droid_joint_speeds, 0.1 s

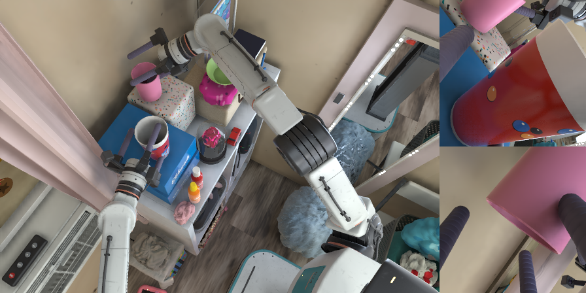R joints 142 -1 -34 67 105 -82 25, 828 -310 307, 66 56 -50, -38 -33 -86, 90. L joints 110 26 78 86 8 -21 -5, 701 -172 268, 26 -96 -11, -37 -20 91, 105. Torso joints 824. Camera 375 87 1094, 16 -36 -92, -88 -48 4

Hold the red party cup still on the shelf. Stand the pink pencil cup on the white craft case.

[-0.01, 0.01, 0.01, 0.01, 0.01, 0.01, -0.03, 0.03, 0.00, -0.01, -0.01, -0.01, 0.00, 0.00, 0.01, 0.00, 0.000]
